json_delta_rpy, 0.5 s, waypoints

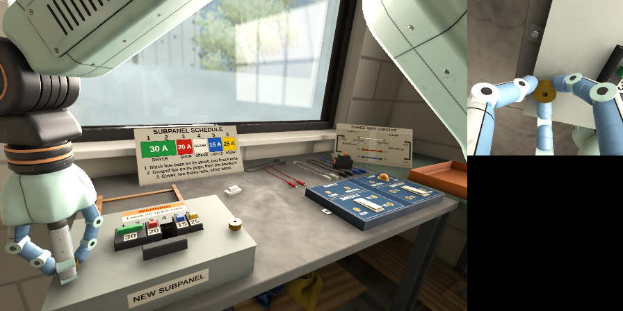R 389 371 80, 0 1 -100, -41 -91 -1, 20, tips 0 -18 146, 16 8 145, -17 8 146. Base. Camera 59 332 330, 76 -57 -30, -59 -81 5

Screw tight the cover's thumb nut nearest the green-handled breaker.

{"arm": {"position": {"x": 0.7, "y": -0.5, "z": 0.0}, "rotation": {"roll": 0.0, "pitch": 0.0, "yaw": 0.1}, "grip": 0.26, "thumb": {"thumb_x": 0.0, "thumb_y": -9.0, "thumb_z": 0.1}, "index": {"index_x": 7.3, "index_y": 4.8, "index_z": 1.2}, "middle": {"middle_x": -6.5, "middle_y": 4.9, "middle_z": 1.2}}, "base": {"forward": 0.1, "left": 0.0, "turn_left": 0.0}}
